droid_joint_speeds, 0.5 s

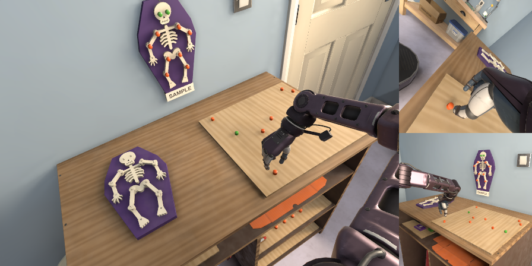R joints 81 137 -102 86 137 -71 -95, 68 -553 64, 0 0 -100, 87 49 0, 22, tips 13 15 105, 13 63 105, 5 37 62, -8 34 55, -18 33 50. Torso joints 602. Base. Camera 173 -108 640, 17 -70 -69, -99 -10 -13

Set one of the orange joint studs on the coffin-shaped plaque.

[0.02, 0.00, -0.03, -0.02, -0.01, 0.00, -0.01, 0.73, 0.000, 0.000, 0.000, 0.000, 0.000, 0.000, 0.000, 0.000, 0.000, 0.000, 0.000, 0.000, 0.000, 0.000, 0.000, 0.000, 0.000, 0.000, 0.000]
